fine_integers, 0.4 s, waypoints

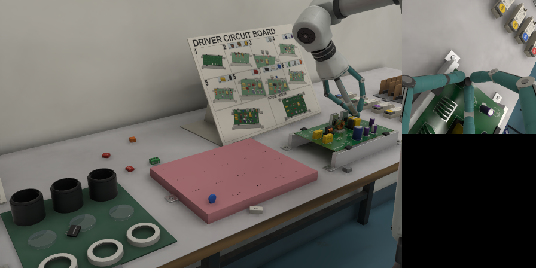R 228 -762 59, -40 -41 -82, -91 28 30, 10, tips 0 -13 199, 8 4 198, -11 6 199. Base. Camera 47 425 457, 46 -80 -38, -87 -50 0
22796,-76225,5944,15887,-19718,948,980,0,-1291,19936,795,388,19842,-1054,603,19946,0,0,0

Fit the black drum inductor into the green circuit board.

22793,-76064,5543,15995,-19939,1099,0,0,-935,19788,600,351,19765,-687,259,19792,12,3,0
